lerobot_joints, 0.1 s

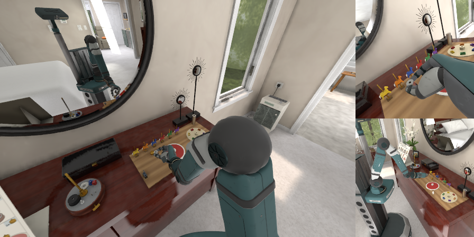R joints -30 18 144 -51 73, 481 287 99, 30 84 -44, 94 -34 0, 7, tips 15 32 124, 15 62 125, 7 45 63. Torso joints 489. Base. Camera 27 174 675, 80 0 -60, 0 -100 0
{"j1.pos": -30.1, "j2.pos": 18.1, "j3.pos": 143.6, "j4.pos": -51.0, "j5.pos": 73.2, "grip.pos": 7, "thumb_x.pos": 15.4, "thumb_y.pos": 32.1, "thumb_z.pos": 123.9, "index_x.pos": 15.3, "index_y.pos": 62.4, "index_z.pos": 124.9, "middle_x.pos": 6.9, "middle_y.pos": 45.0, "middle_z.pos": 63.0, "t1.pos": 489.4, "forward.pos": 0.0, "left.pos": 0.0, "turn_left.pos": 0.0}

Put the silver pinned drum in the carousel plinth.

{"j1.pos": -37.8, "j2.pos": 18.3, "j3.pos": 143.3, "j4.pos": -51.2, "j5.pos": 73.7, "grip.pos": 0, "thumb_x.pos": 16.1, "thumb_y.pos": 40.8, "thumb_z.pos": 121.6, "index_x.pos": 17.3, "index_y.pos": 54.0, "index_z.pos": 122.7, "middle_x.pos": 6.9, "middle_y.pos": 45.0, "middle_z.pos": 63.0, "t1.pos": 489.4, "forward.pos": 0.3, "left.pos": 0.0, "turn_left.pos": 0.0}
